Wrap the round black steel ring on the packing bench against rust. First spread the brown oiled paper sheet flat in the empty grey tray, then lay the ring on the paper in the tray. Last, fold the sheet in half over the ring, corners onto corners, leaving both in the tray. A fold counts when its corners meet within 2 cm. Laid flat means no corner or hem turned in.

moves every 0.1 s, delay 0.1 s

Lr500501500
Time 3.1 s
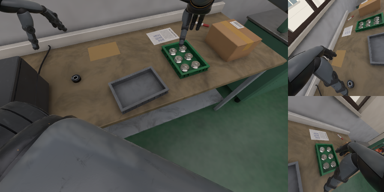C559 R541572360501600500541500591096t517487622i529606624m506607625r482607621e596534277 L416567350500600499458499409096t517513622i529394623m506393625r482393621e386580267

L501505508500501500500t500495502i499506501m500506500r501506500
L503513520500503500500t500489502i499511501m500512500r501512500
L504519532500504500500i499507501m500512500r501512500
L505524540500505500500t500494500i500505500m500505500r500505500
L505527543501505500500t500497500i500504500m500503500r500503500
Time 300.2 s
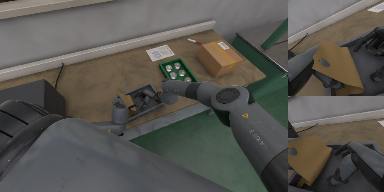C559 R493676341435570469463507593051t516500624i528592625m506543574r487540567e560576285 L469677331516598510558499419042t517494624i527415625m506456575r487460567e399599272

Lt500489500i499511500
Lt500490500i499505500
Lt500503500i500501500
Lt501501500i500504500m500500499r500500499
Lt501496500i500508499m500500497r500500497
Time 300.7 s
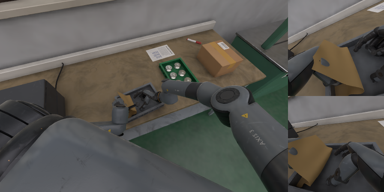C559 R493676341435570469463507593051t516500624i528592625m506543574r487540567e560576285 L469677331516598510558499419029t516486624i526425625m506456575r487460567e399599272

Lt500492499i499509498
Lm500500497r500500497
Lt501489498i499511498m500500497r500500497
Lm500500497r500500497
Lt502489499m500500497r500500497
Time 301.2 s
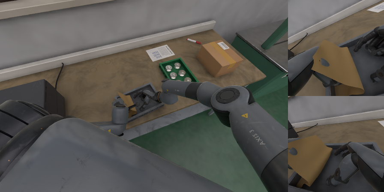C559 R493676341435570469463507593051t516500624i528592625m506543574r487540567e560576285 L469677331516598510558499419027t516485623i526428625m506456570r487460562e399599272

R500500500499500500500 Lm500500497r500500497
R500499500498501499500 L500499500
R500497500497502499500 Lm500500497r500499498
R499496500496502498500 L501498500
R499497500496502498500 L503498501
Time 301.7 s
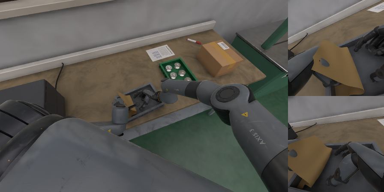C559 R493676341435569468465510593051t516500624i528592625m506543574r487540567e560574285 L469677331516598510558499419027t516485623i526429625m506456566r487459558e399599272

R499497499496501498500 L504499502m500499498r500499499
R500497499496501498500e499495503 L505499503
L507499503501500499500
L509499503
L509499503501500498500
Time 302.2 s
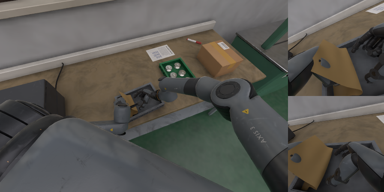C559 R492674341437569465467517593051t517500624i528592625m506543574r487540567e559571287 L472677332517598511558499419027t516485623i526428625m506455563r487458557e401600273

L508499504501500498500
L507499504
L507499503501500499500
L506499502501500498500
L505499502
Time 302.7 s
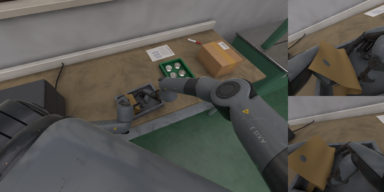C559 R492674341437569465467517593051t517500624i528592625m506543574r487540567e559571287 L476677334520597513558499419027t516485623i526428625m506455563r487458557e403603273

L503499502
L502499501
hold
R500500500
hold
hold
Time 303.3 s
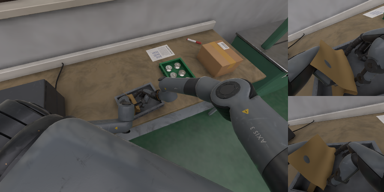C559 R492674341437569465467517593051t517500624i528592625m506543574r487540567e559571287 L478677335520597513558499419027t516485623i526428625m506455563r487458557e404603274

hold
L500497500
L500496500
R499501499 L500496499
L500497499
R499501499
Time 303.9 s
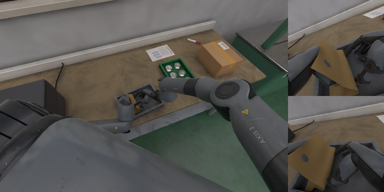C559 R492675340437569465467517593051t517500624i528592625m506543574r487540567e559571287 L477676335520597513558498419027t516485623i526428625m506455563r487458557e404603274

R499500499 L500498500
R499500499
hold
hold
L501500498
R500501500 L502500497
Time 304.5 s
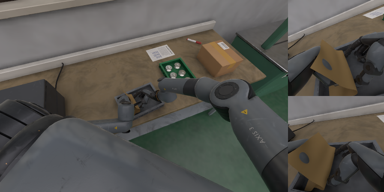C559 R492675340437569465467517593051t517500624i528592625m506543574r487540567e558571287 L477676335520597513558498419027t516485623i526428625m506455563r487458557e404603274

R500501500501499501500 L503500495
R500500500502498501500 L504499494499500499500e500499501
R501500500 L504499493498500499500e499499501
R501501500502499501500 L504500492497500499500
R501501500502499501500 L504500492496500498500
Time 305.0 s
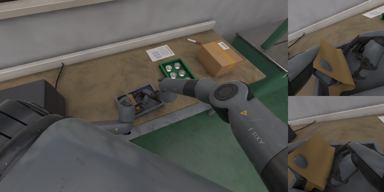C559 R492675340437569465465515593051t517500624i528592625m506543574r487540567e558572286 L479676333521597511558497419027t516485623i526428625m506455563r487458557e404603274

R501501500502499501500 L504499493496500498500
L503499494496500498500
L503500495496500498500
L502500496496500498500
L502499497497500498500
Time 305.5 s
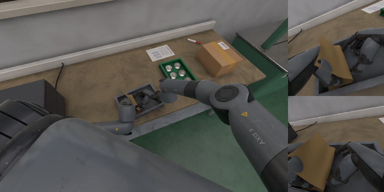C559 R492676340436569466464512593051t517500624i528592625m506543574r487540567e559574286 L481676329525597504558489419027t516485623i526428625m506455563r487458557e404604273

hold
L501499499499500499500
hold
hold
hold
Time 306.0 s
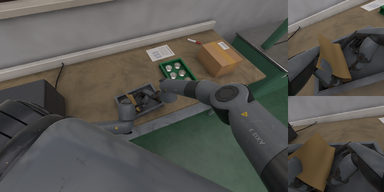C559 R492676341436569466464512593051t517500624i528592625m506543574r487540567e559574286 L482676328527596501558485420027t516485623i526428625m506455563r487458557e404603272

L500501500
L500502500500500501500
hold
L500500500
hold
L500500500
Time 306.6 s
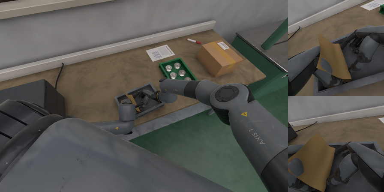C559 R492676341436569466464512593051t517500624i528592625m506543574r487540567e559574286 L482677328526597501558485420027t516485623i526428625m506455563r487458557e404604273

hold
hold
hold
L500501500t501489499i499510498m500500501
L499501501t501494499i500503499m500501505r500501504
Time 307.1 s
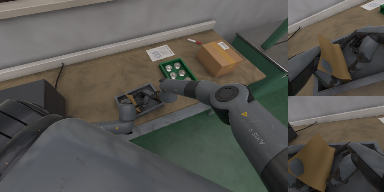C559 R492676341436569466464512593051t517500624i528592625m506543574r487540567e559574286 L482677328526597501558485420027t516485623i526428625m506455563r487458557e404604273

Lt501499500i500496500m500501510r500503507
Lt501500500i501493500m500500508r500502507
L500499500i501494500m500500506r500500506
L500498500t501500500i501495500
L500495500
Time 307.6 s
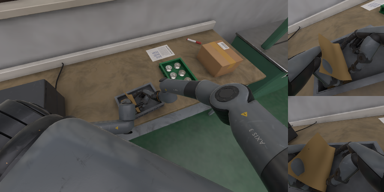C559 R492676341436569466464512593051t517500624i528592625m506543574r487540567e559574286 L482677328526597501558485420030t516486623i526422625m506456574r487460566e404604273

L500492500i500500501
L500491500i500501500
L500491499
Le498497504
L500498500
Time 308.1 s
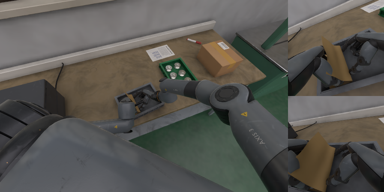C559 R492676341436569466464512593051t517500624i528592625m506543574r487540567e559574286 L482673328526596501558485420031t517486623i526421625m506456575r487460567e403603273

hold
hold
hold
R502499501 L499498500501501500500t499503500i500497500
R505499502501499499500 L498495501502501500500t500509500i501491500
R509499504503499498500 L496494503503501500500t500514500i501487500
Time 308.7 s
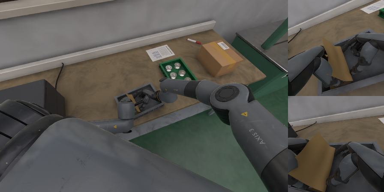C559 R492676341437570466464512593051t517500624i528592625m506543574r487540567e559574286 L481672328526597502557486419033t517488623i527420625m506456575r487460567e403602274

R511499505503500498500 L496493504505501500500t500513500i501487500
R513499507503500498500 L496494504506500500500
R515499507504500497500e502495502 L495495505505500500500i500497500
R515499507504500496500e500493503 L496496506505501500500
R513500507503500496500 L497497506505501500500
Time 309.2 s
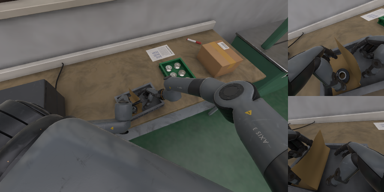C559 R499675344440575471464507593051t517500624i528592625m506543574r487540567e561572286 L479669331526596510556493418055t517502623i528405625m506456575r487460567e400600273

R511501505503500497500 L499498506504500500500
R509500504503500498500 L501498505503500499500
R506500503501500498500 L504498504502500499500
R504501502 L504498503501500499500
hold
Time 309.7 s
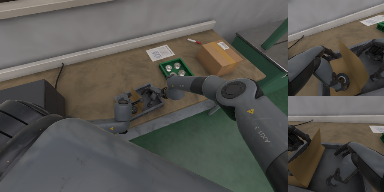C559 R504676347444579474464506593051t517500624i528592625m506543574r487540567e562570287 L479668334527595515556498417055t517502623i528405625m506456575r487460567e400600273

R500500500 L501500500
hold
hold
hold
L503499502501500499500
L506498503502500498500
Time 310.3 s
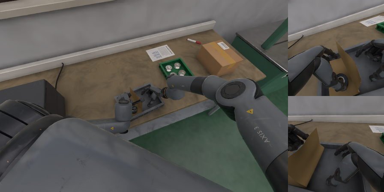C559 R505676347444579474464506593051t517500624i528592625m506543574r487540567e562570287 L480667335528595516556497417055t517502623i528405625m506456575r487460567e400600273

L508498504502500497500
L509499504502500496500
L509500505502500496500
L510501505502500495500
L510502505502500494500
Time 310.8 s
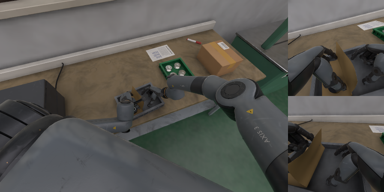C559 R505676347444579474464506593051t517500624i528592625m506543574r487540567e562570287 L485667337534592519556497417055t517502623i528405625m506456575r487460567e402602273

L508505504503500494500
L507507504503500494500
L506509503503500494500e502502500
L505510502503500494500
L504511501503500494500
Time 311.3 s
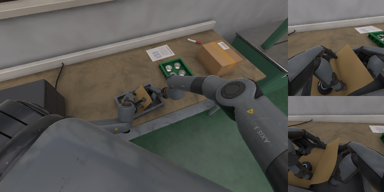C559 R505676347444579474464506593051t517500624i528592625m506543574r487540567e562570287 L489670340544587524555495417055t517502623i528405625m506456575r487460567e404604273

L503512501503500494500
L501512500502500495500
L500510499502500496500
L500507499501500497500
hold
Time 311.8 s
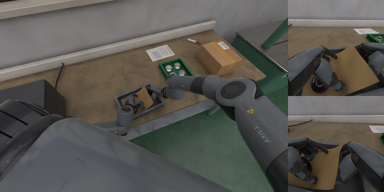C559 R505676347444579474464506593051t517500624i528592625m506543574r487540567e562570287 L491676340551581528555494417055t517502623i528405625m506456575r487460567e405605270

hold
hold
L500500500
Rt500503500i499495500 L500501500501500500500
Rt500504500 L500504500502500499500
R500500499500501500500i499495500 L500505500
